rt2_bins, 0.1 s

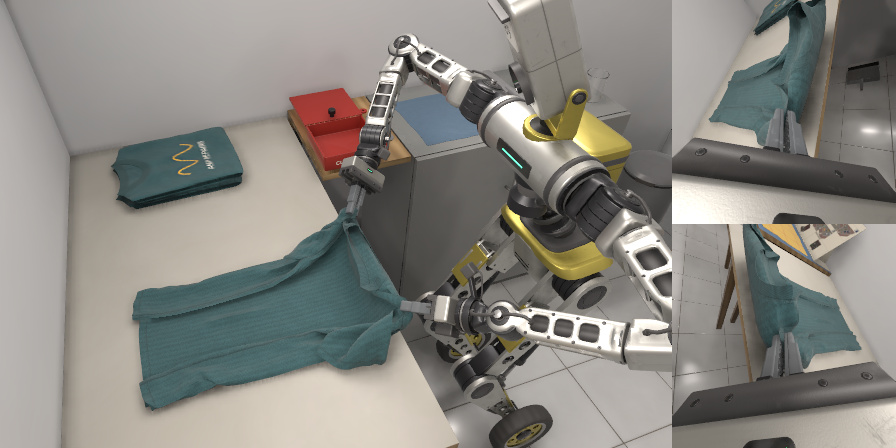R 409 -165 893, 54 72 -44, 71 -11 70, 4. L 409 151 894, 53 -72 -44, -71 -10 -70, 4. Base. Camera 770 739 1748, -24 -69 -68, -94 34 -1

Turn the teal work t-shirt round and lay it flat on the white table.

0 127 128 126 127 126 131 255 127 128 126 130 126 124 247 128 128 128
